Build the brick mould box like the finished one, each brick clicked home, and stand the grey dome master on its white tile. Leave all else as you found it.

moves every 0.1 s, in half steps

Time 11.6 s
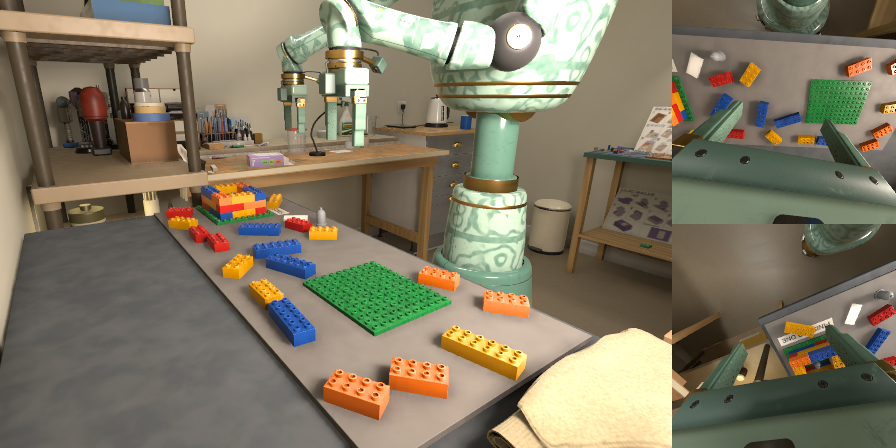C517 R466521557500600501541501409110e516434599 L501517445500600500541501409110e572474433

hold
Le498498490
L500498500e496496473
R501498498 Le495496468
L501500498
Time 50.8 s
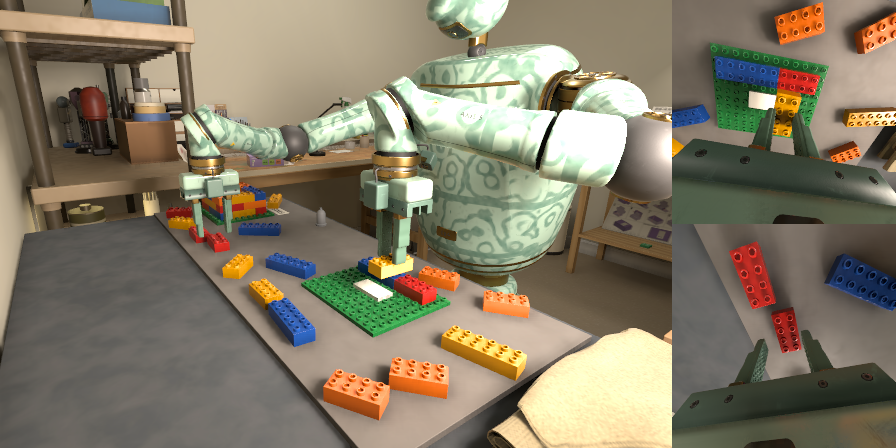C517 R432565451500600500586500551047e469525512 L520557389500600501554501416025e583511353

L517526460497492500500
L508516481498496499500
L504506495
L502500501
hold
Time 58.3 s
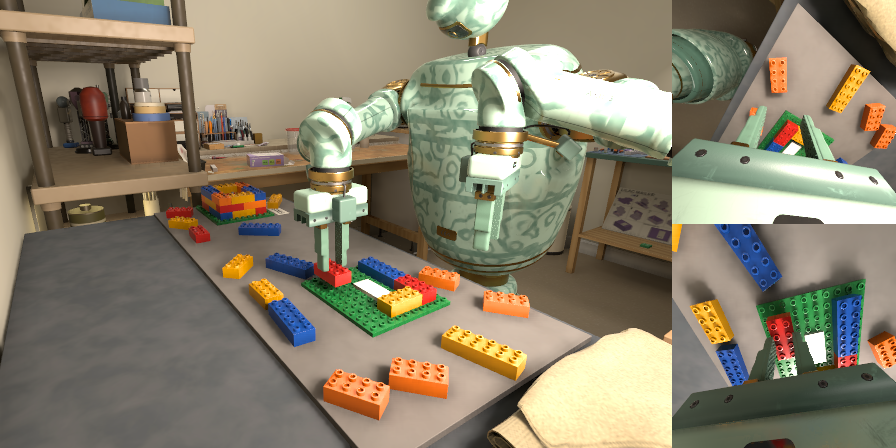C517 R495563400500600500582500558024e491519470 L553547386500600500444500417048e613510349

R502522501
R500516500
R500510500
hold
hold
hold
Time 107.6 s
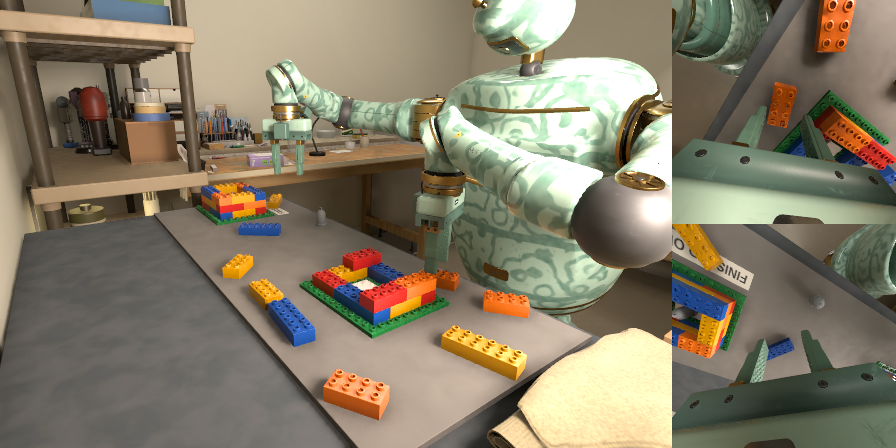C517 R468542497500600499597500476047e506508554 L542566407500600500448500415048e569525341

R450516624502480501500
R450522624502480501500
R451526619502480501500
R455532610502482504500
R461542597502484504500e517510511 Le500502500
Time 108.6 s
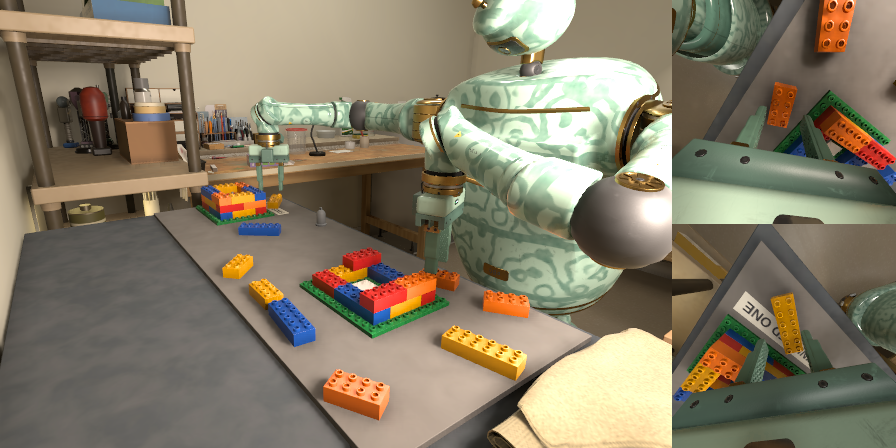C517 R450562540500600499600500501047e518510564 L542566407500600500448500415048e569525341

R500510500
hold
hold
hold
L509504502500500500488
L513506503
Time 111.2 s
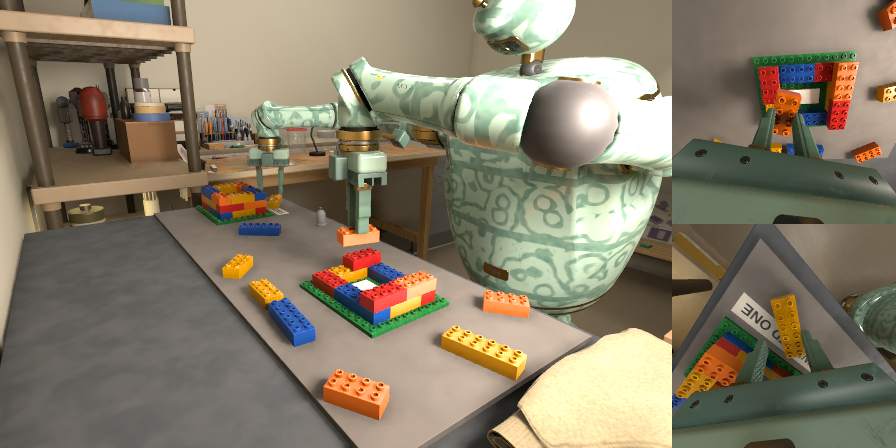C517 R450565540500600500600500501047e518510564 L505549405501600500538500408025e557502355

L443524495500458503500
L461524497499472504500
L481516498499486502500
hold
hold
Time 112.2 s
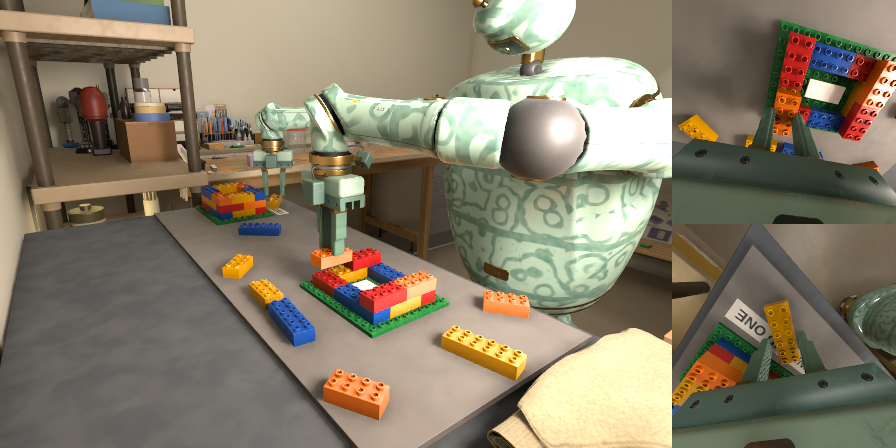C517 R453567542500600500600500501029e521510565 L496559404500600500558500419025e554507360

R502510501 L502520501
R501512498 L503518503
R503508500 L503514503
R500504500 L503508500
hold
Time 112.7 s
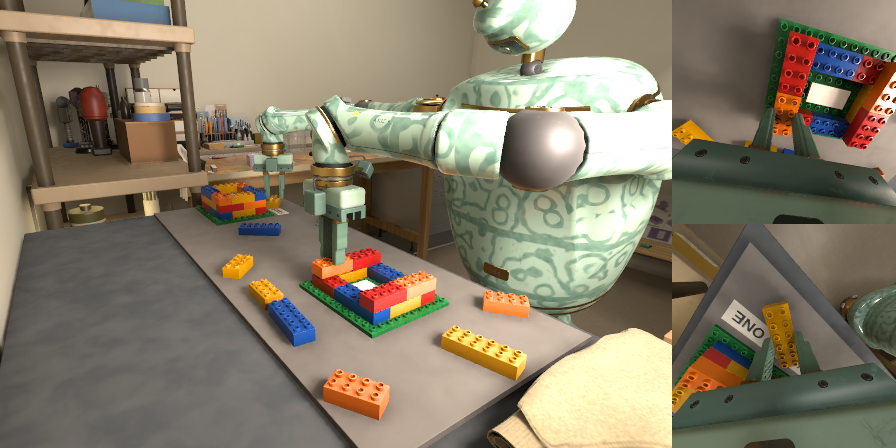C517 R453569542500600500600500501029e521510565 L497562405500600500558500419025e554509360

hold
R500502500500500500471 L500510500
L500516500500500500500e500518500
L498522499
R500502500 L498524499
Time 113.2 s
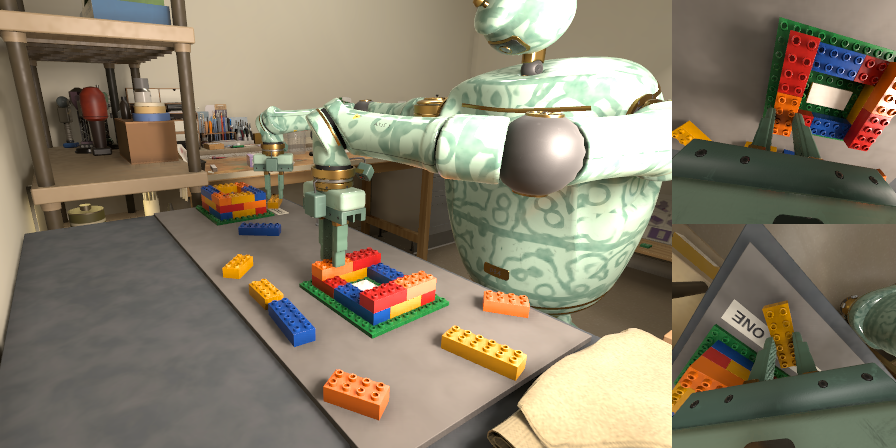C517 R453569542500600500600500501024e521510565 L497563405500600500558500419025e554511360

L498522499
hold
L498514499
L501504498
L501502498
L500500500500500500510
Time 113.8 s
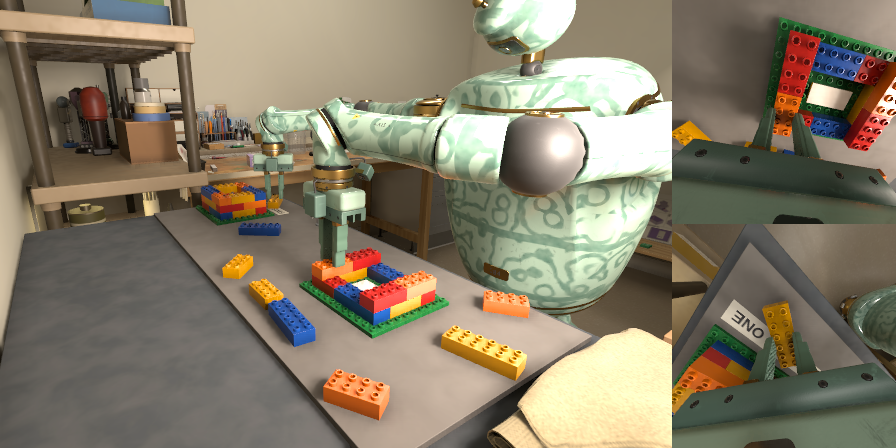C517 R453569542500600500600500501024e521510565 L497563405499600500558500419025e554511360

L500500500500500500505
hold
hold
L500500500500500500497
hold
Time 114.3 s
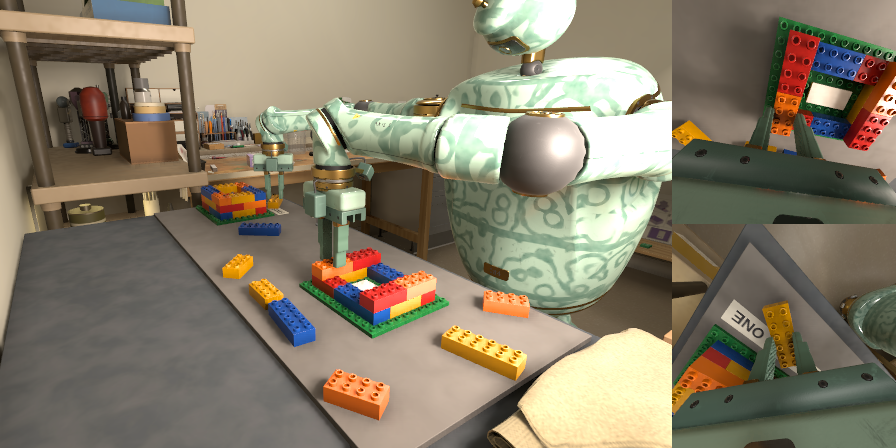C517 R453569542500600500600500501024e521510565 L497563404499600500558500419028e554511359

hold
R499478502 L502486501
R501456498 L503470500500502500507
R510450485500498500500e502502501 L513466487500510500500
R519454467500496500500e500504500 L526472474500520500506
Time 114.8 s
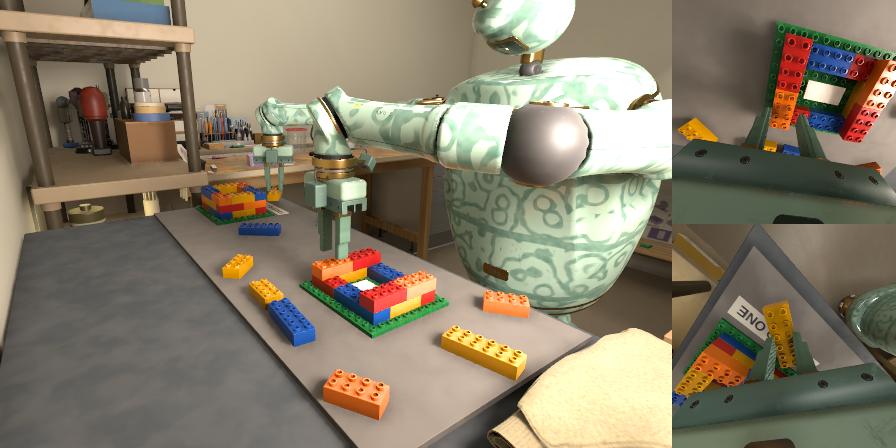C517 R453562540500600500600500501024e521510565 L498558404500600500555500417035e555508358

R529460441501492498500 L542480454500534500500
R540466422501490498500 L556482437500548500507
R549470404498488499500 L570488423498558499500e560518422
R556472391498486499500 L579494417498564499500e571526421
R560476387498486499500 L583500413500568497500e580530423
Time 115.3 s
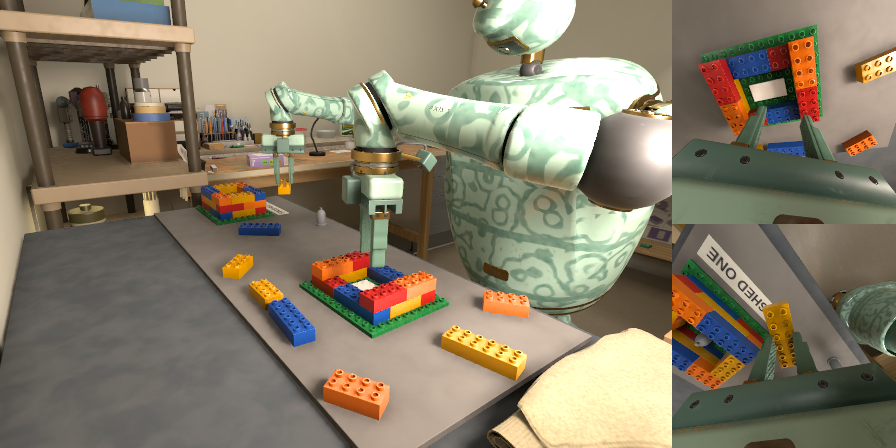C517 R464552518499600500599501511024e519509564 L514554386499600500512500401048e569511339

R559480388500486497500 L581506411500568497500e586534431
R559482388500486497500 L581514411498568499500e592538440
R559484388498486499500 L580520413498568499500e597542450
R559486388498486499500 L575528419500562497500e591546463
R559488385498484499500 L565536432500554497500
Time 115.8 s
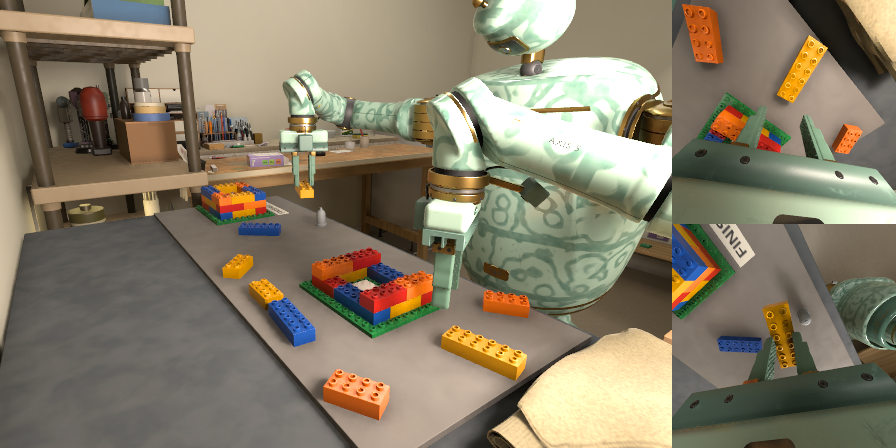C517 R480547487499600501597501524024e504508553 L535558362499600500450500413048e595522323

R557492387500484497500 L548540449498540499500
R559494388500486497500 L533538465498526499500
R560496387498486499500 L517524483498512499500
R560498387498486499500 L505508494498504499500
R560500387498486499500
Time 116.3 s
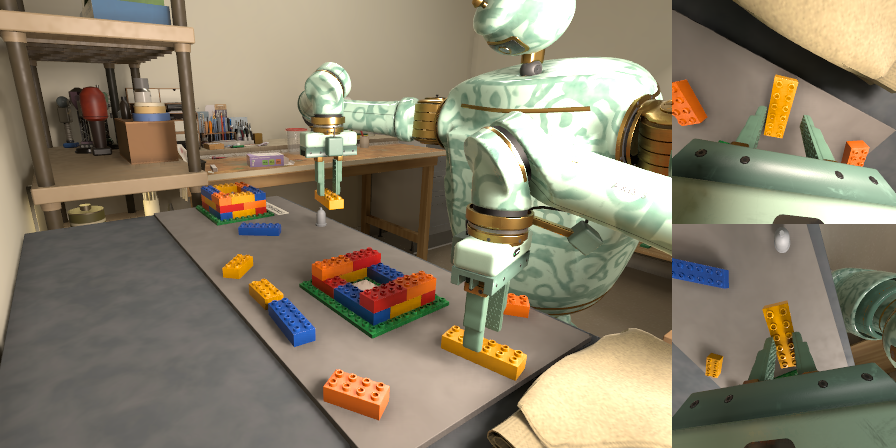C517 R494546459499600501593500537024e485505525 L543566354500600500433500426048e605529321

R559502388498486499500
R559504388498486499500
R557508387498486499500
R560510387496486499500
R559514388497486500500
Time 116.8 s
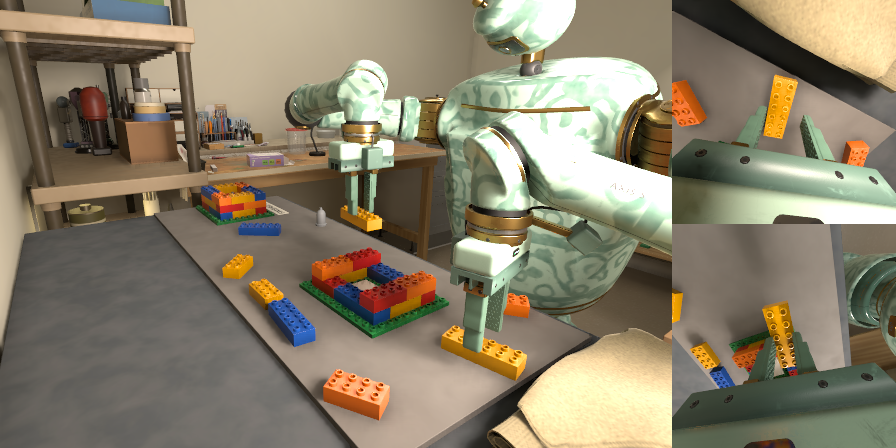C517 R510548425500600501587500550024e480503489 L542566353500600500432500426048e605529321

R554518397498486499500
R547522412498488499500e524526406
R534528435497492500500 L500498503
R522528456497494500500
R512518479
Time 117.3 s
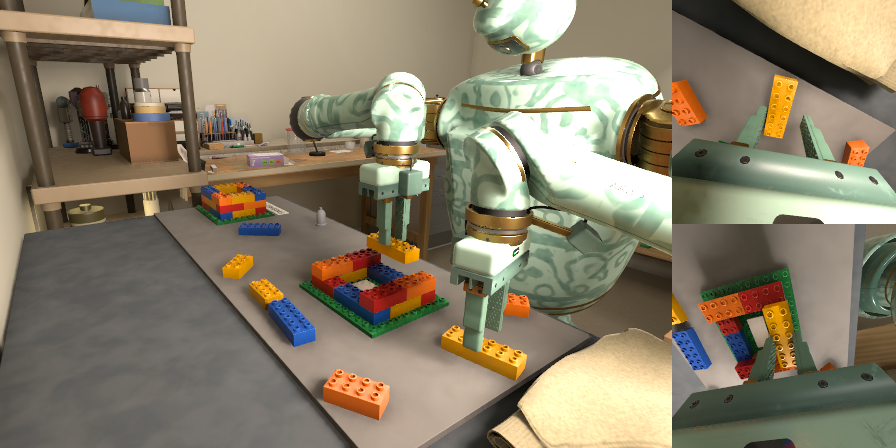C517 R521554404499600501581500558024e485508465 L542566354500600500432500426048e605529321

R505506494
hold
hold
R498502499494500495500 L506502505500500500488
R498506499488500490500 L510506510
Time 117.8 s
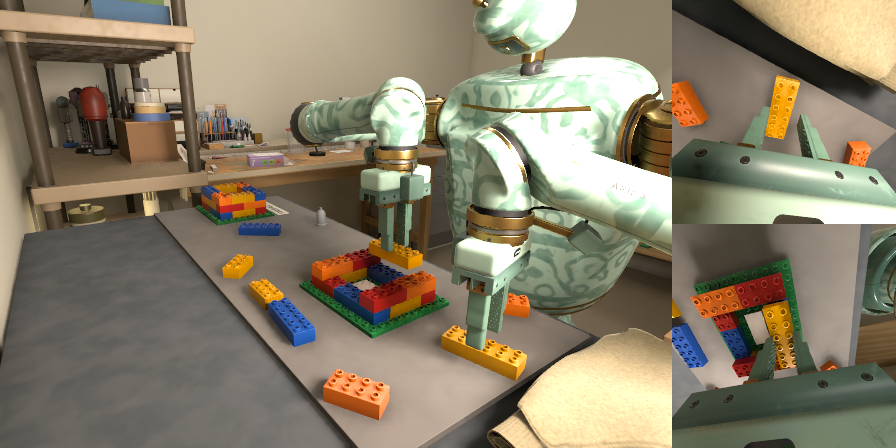C517 R521555403502600497581500558024e485510466 L543566354500600500432500426036e605529321

R500510500488500493500 L505508509
R500512500 L502510504500500500493
R500508503 L502512501
R499504504 L503512500
R499504504506500502500 L502508501
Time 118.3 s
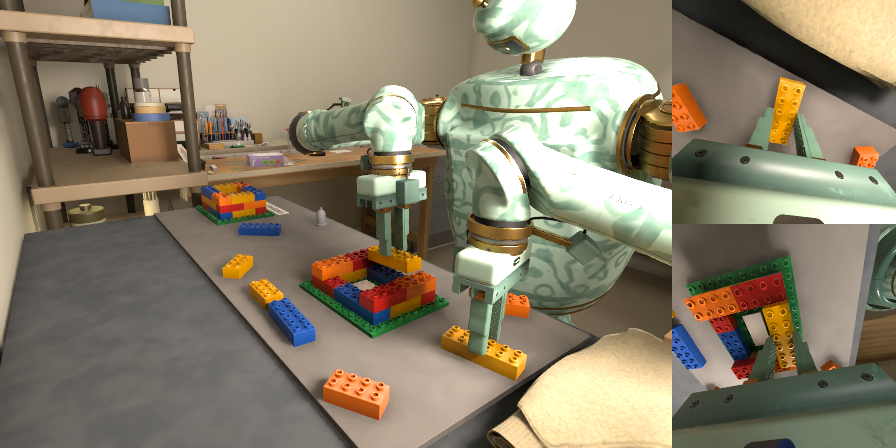C517 R521558403504600493581501558024e484515469 L544569355500600500432500426029e606531322

R502508501511500506500
R501512498509500508500
R501516498506500505500
R501514498503500503500
R501508498
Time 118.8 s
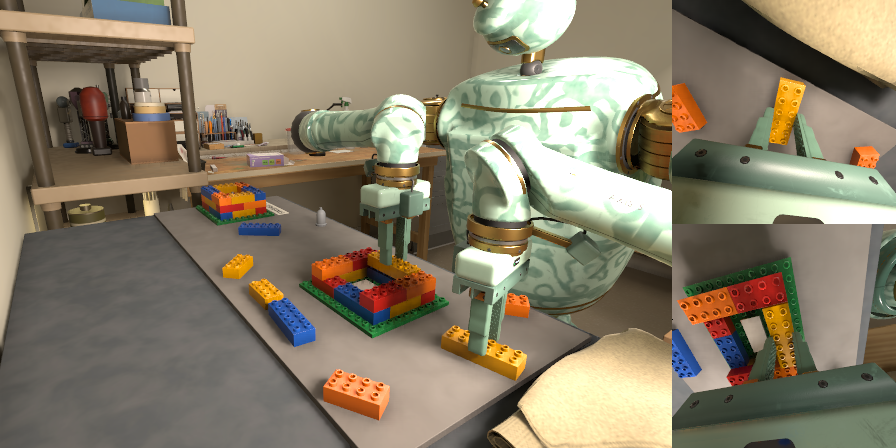C517 R521561403500600500581500559024e486514465 L544569355500600500432500426029e606531322

hold
hold
R500512500 L500502500500500500471
R500522500500498500500
R500526500
R498530499
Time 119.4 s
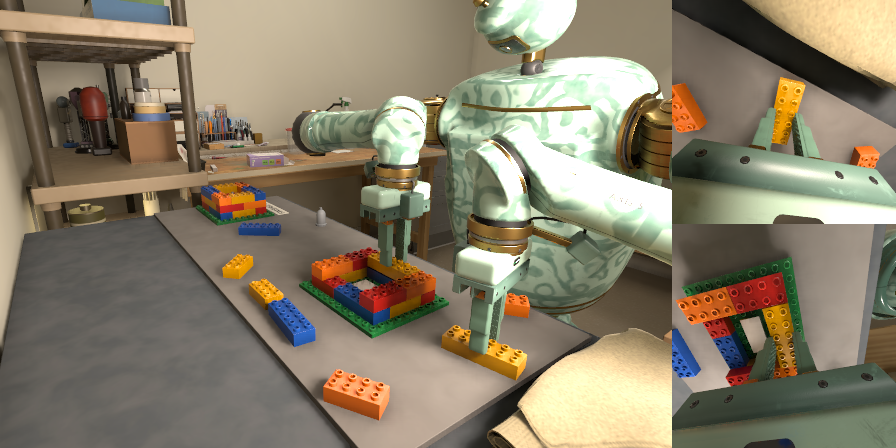C517 R521562403499600500581501559024e486514465 L544569355500600500432500426025e606531322

R498532499
R498530499
hold
R498528499
R500516500e500518500
R502502501e500508500
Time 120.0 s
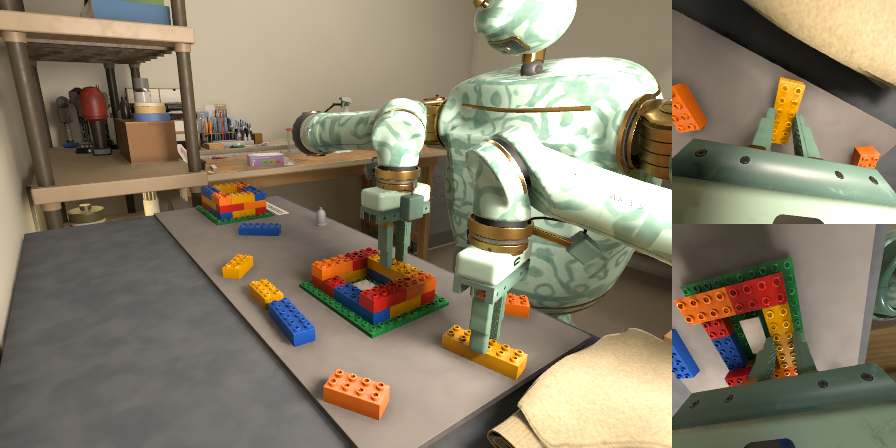C517 R521562403499600500581501559024e486515465 L544569355500600500432500426025e606531322

R502500501
R502498501500500500510
R502498501500500500505
hold
hold
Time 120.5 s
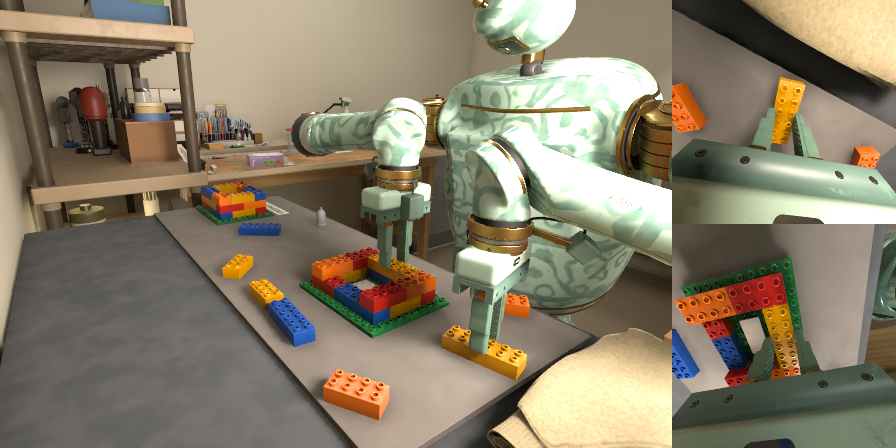C517 R521562403499600500581501559029e486515465 L544569355500600500432500426025e606531322

hold
hold
R500486500 L500480500
R499472502500500500506 L499456502
R488470511500496500500 L494442508e484466495
R476476527501490498506 L486442514500502500500e472464500
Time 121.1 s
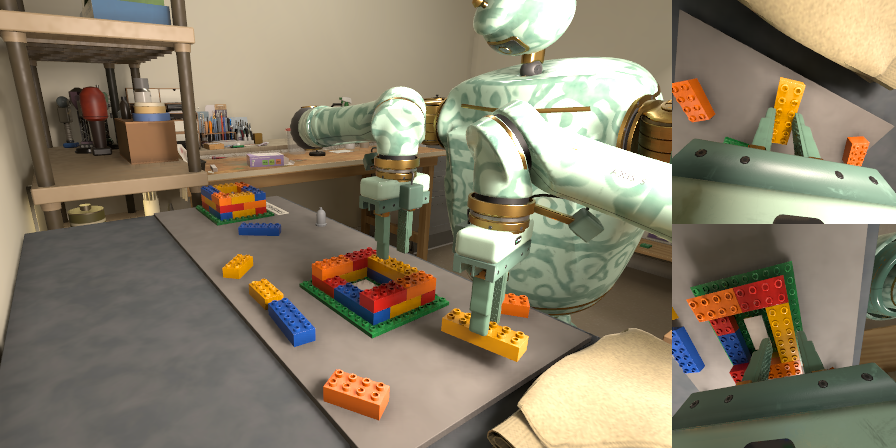C517 R520558404499600500580500560035e485512466 L543561355500600500432499426025e604526321

R454484545500484500500 L474448523500504500500
R436488561500478500506 L463452530500504500500
R426494576500472500500 L456460539500506500500
R417498585500470500500e483526604 L451472542500508500500
R413502586500468500500 L451482542502508501500
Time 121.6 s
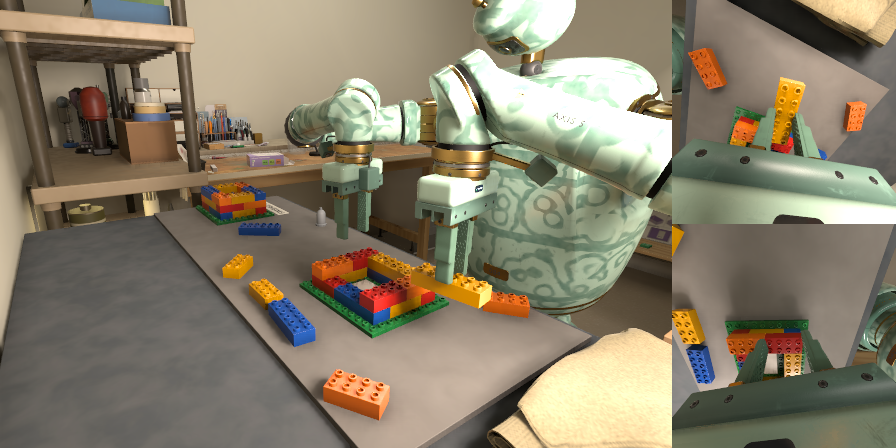C517 R503555422500600500565500576047e479514488 L533550364500600499429500430025e590516325

R412506588500468500500 L448488543502506501500e445480527
R412508588500468500500 L451494542500506500500
R412510588500468500500 L451498542499508502500
R413512586500468500500 L451504542500508503500
R412514588500468503500 L449508541502508501500
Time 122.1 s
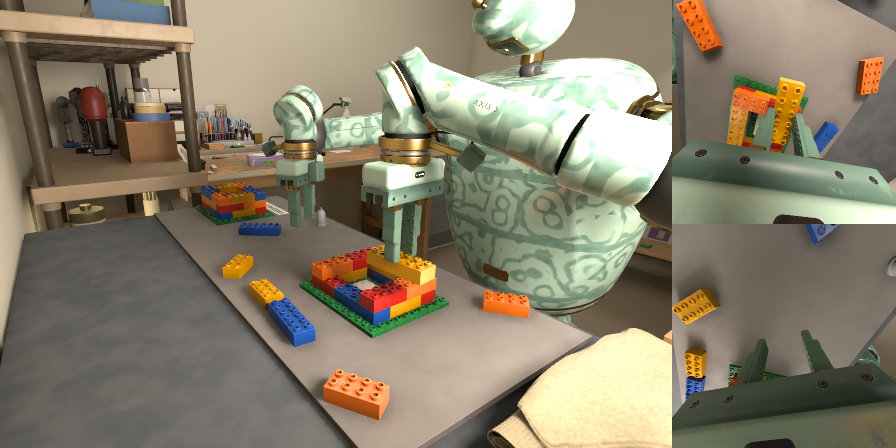C517 R478557446501600499538500592047e482521516 L519549376500600500424500435025e575513334

R412516588500470503500e527526565 L449512541500506500500
R413518586500470500500 L451516542499506502500
R422520578500472500500 L456518539500506503500e458524546
R432522566500474503500 L461518533502506501500e467526541
R448522548500482503500 L471518523e478520531
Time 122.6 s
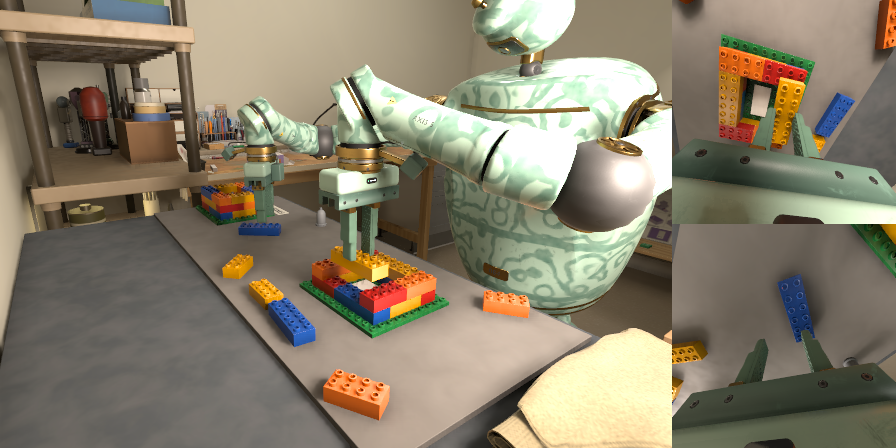C517 R456562469501600500511500599047e489527530 L505553387501600500420501440025e563517347

R467520532500488503500 L482518516499504502500
R485512516
L499502502
R501498498500500500500
hold
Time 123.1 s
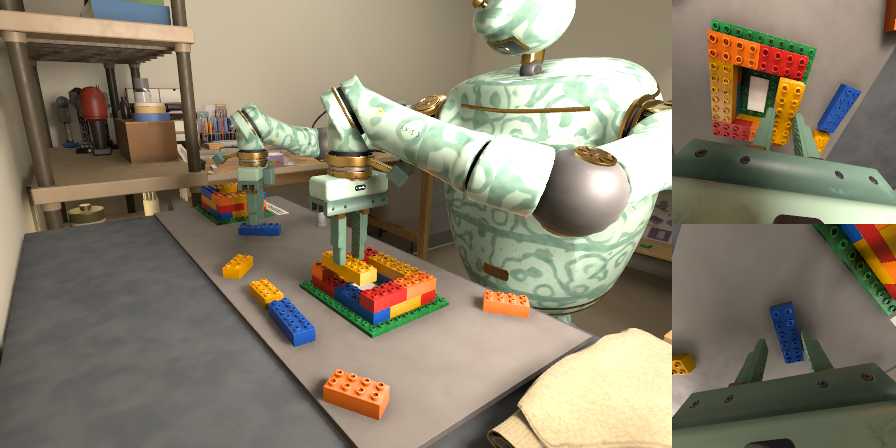C517 R451565473500600500505500600047e490528531 L503556389500600500419500441025e561519349

hold
hold
hold
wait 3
R506502505500500500489 L502502501506500505500
R510504510 L500506503512500510500
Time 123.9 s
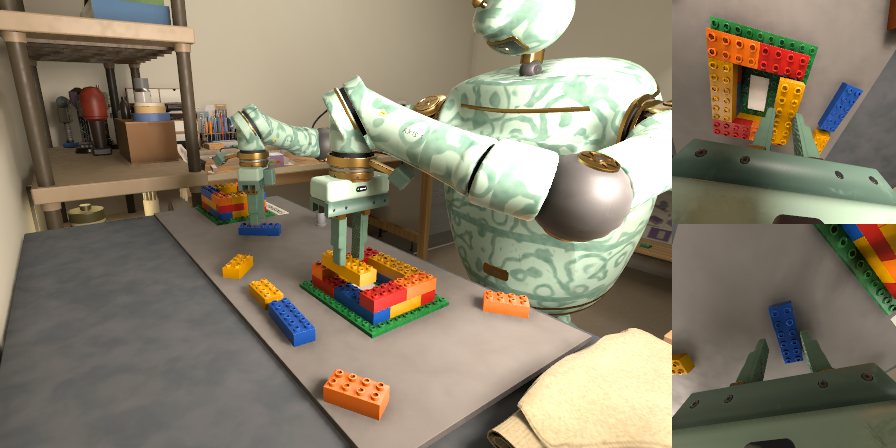C517 R452565474500600500506500600045e490528532 L503556389498600502419500441025e562521349

R508506509 L502510501511500509500
R502508504500500500493 L503512500
R502512501 L503510497
R503512500 L503504497
R502508501 L503504500495500496500
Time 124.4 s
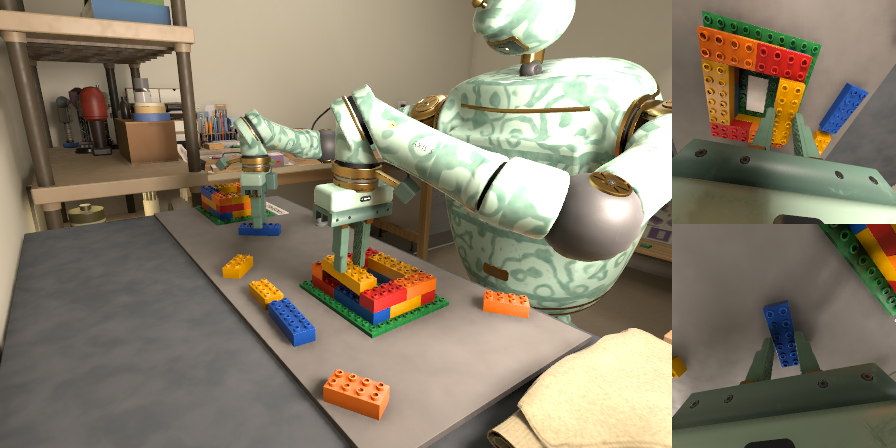C517 R453568475500600500505500600029e491529533 L503558389495600506419500442025e564525347

L502506501491500492500
L499512502491500492500
R500502500 L499516502494500495500
L502514501497500497500
L502508501
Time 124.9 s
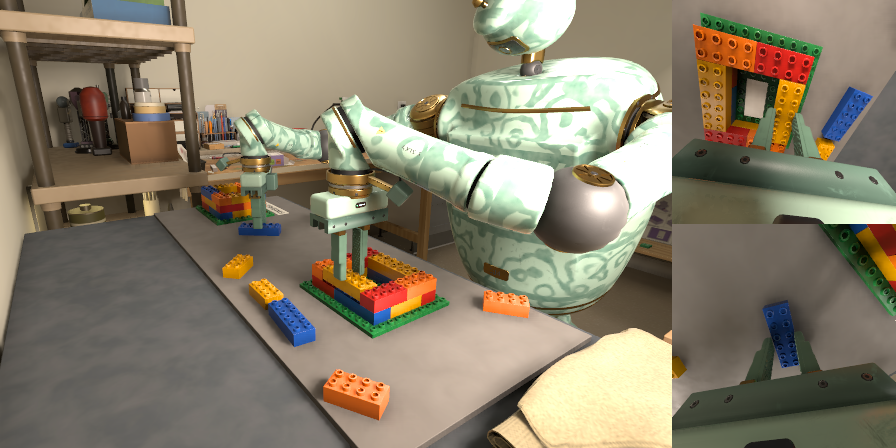C517 R453568475500600500505500600029e491529533 L503562389500600500419500442025e562524350

L499504502
hold
hold
R500502500500500500470 L500502500500500500500
hold
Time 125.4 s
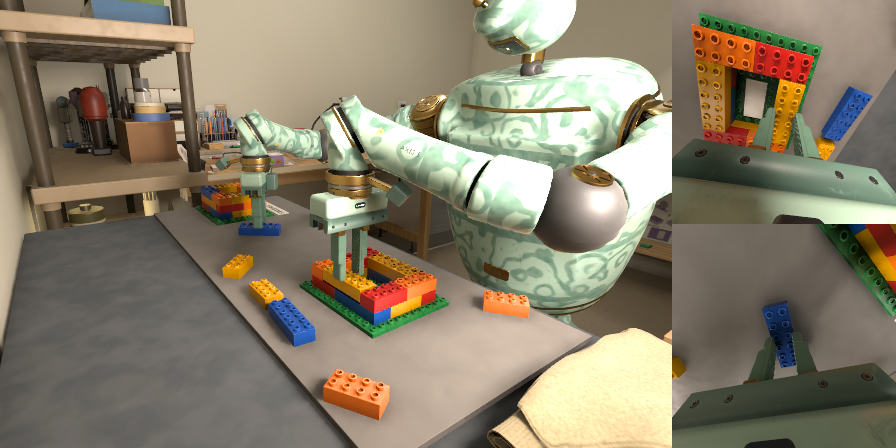C517 R453568475500600500505500600024e491529533 L503562389500600500419500442025e562524350

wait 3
L500512500
L498522499
R500502500 L498528499
L497532497
L497532497
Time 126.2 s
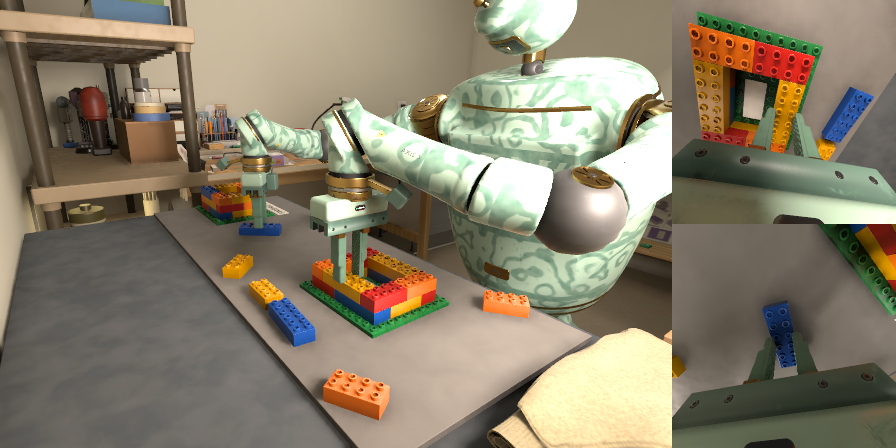C517 R453568475500600500505500600024e491530533 L503563389500600500419499442025e562525350

L497532497
hold
L497530497
L498518499e502518501
L500504500e500508500
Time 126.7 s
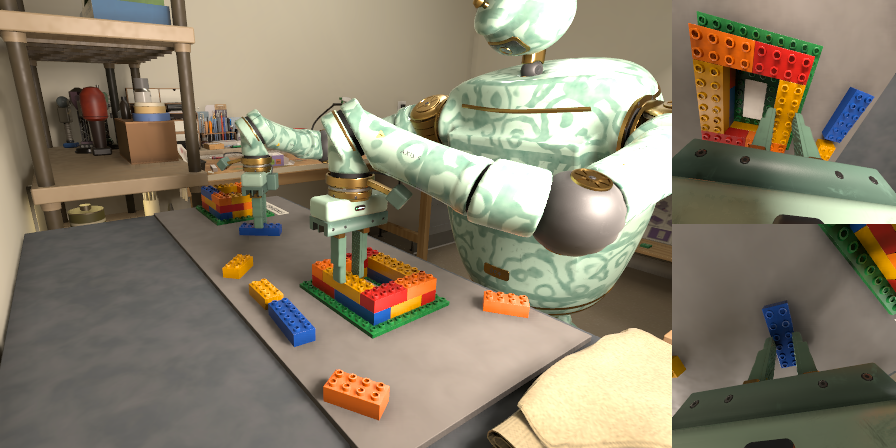C517 R453568475500600500505500600024e491530533 L503563389500600500419500442025e562526350

L500502500
L499500502500500500510
L500500500500500500505
hold
hold
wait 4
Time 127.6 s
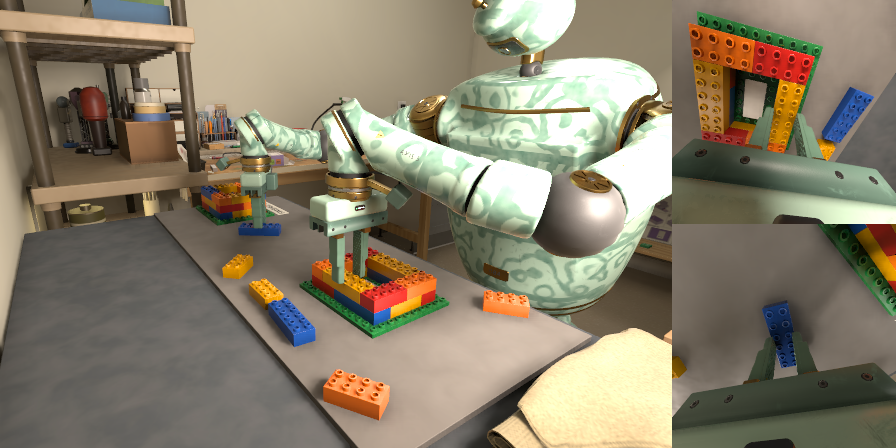C517 R453568475500600500505500600024e491530533 L503563389500600500419500442030e562526350

hold
L500502500
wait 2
R500488500 L500488500
R501474498 L500474497500500500506
R508466486500504500500 L500470484500496500500
R518468471500510500500 L502474466500490500506
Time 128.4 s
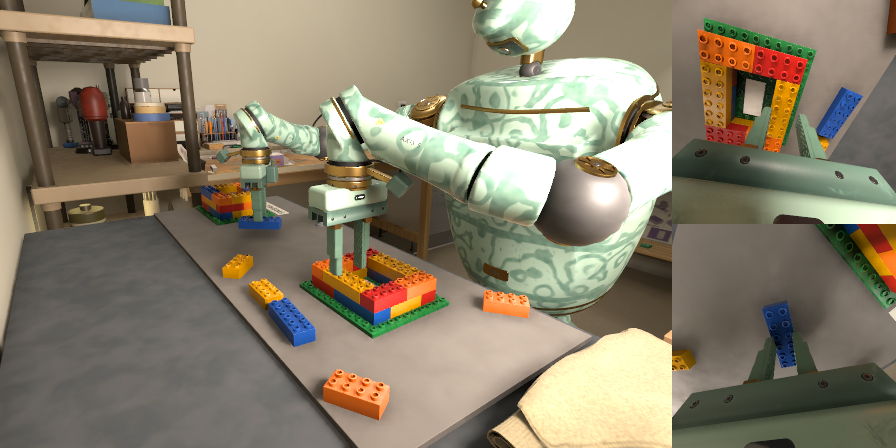C517 R454563472500600500508500600024e490527532 L503558387500600500420500440042e562522349

R530468450500516500500 L502480440500484500500
R542468431501522498500 L501484419500478500506
R552470413501526498500 L500490400500474500500
R555472406500530500500 L502498389500470500500e533506468
R559472401500532500500 L501506383500468500500
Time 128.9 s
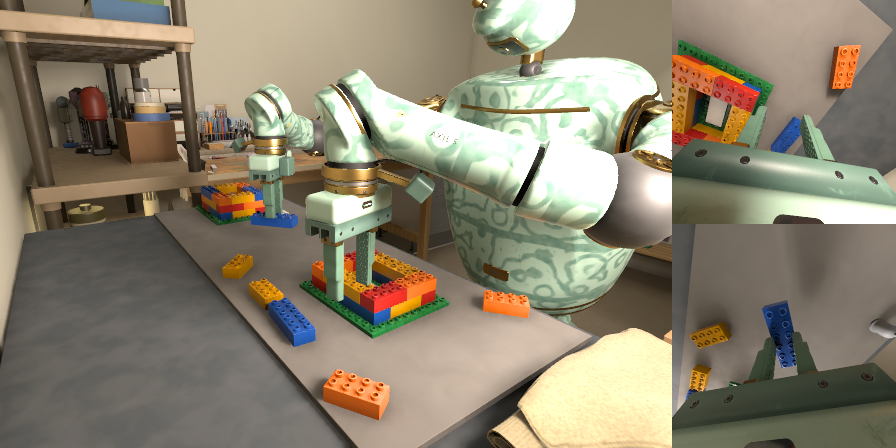C517 R466555450500600500532500595024e484522519 L502556361500600500437500422048e568519340

R559474401500532500500 L503514384500470500500
R558478403500532500500 L503524394499474502500
R558482403498534499500 L502534412499476502500
R558486403498534499500e495480407 L500540433497482500500
R558488403500532500500e502484404 L501538457497490500500
